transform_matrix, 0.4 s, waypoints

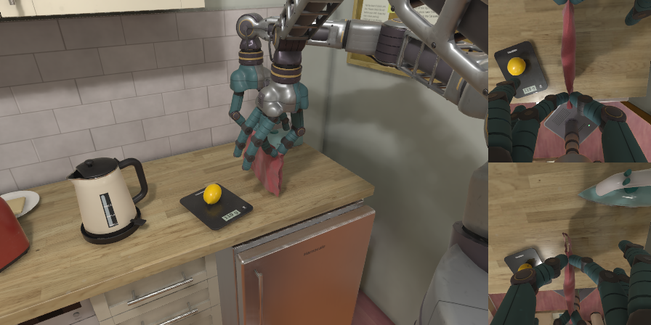R 632 -720 202, 0 0 -100, -78 -62 0, 0, tips 0 -18 231, 37 124 232, 0 9 234, -37 125 232. L 500 -558 202, 9 -10 -99, -77 -64 0, 0, tips 0 14 231, 37 -124 232, 0 -13 234, -37 -124 232. Camera 327 312 640, 28 -83 -48, -95 -30 -3
right matrix: 0.624 -0.782 0.005 0.632 -0.782 -0.624 -0.003 -0.720 0.005 -0.002 -1.000 0.202; gripper: 0.000; thumb: 0.000 -0.018 0.231; index: 0.037 0.124 0.232; middle: 0.000 0.009 0.234; ring: -0.037 0.125 0.232
left matrix: 0.631 -0.771 0.087 0.500 -0.764 -0.637 -0.104 -0.558 0.136 -0.001 -0.991 0.202; gripper: 0.000; thumb: 0.000 0.014 0.231; index: 0.037 -0.124 0.232; middle: 0.000 -0.013 0.234; ring: -0.037 -0.124 0.232

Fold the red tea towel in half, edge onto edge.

right matrix: 0.624 -0.782 0.007 0.634 -0.782 -0.624 -0.001 -0.720 0.005 -0.005 -1.000 0.202; thumb: 0.000 0.005 0.221; middle: 0.000 -0.023 0.217; ring: -0.037 0.124 0.232
left matrix: 0.631 -0.771 0.087 0.499 -0.764 -0.637 -0.100 -0.558 0.133 -0.004 -0.991 0.201; thumb: 0.000 -0.007 0.221; middle: 0.000 0.020 0.217; ring: -0.037 -0.125 0.232
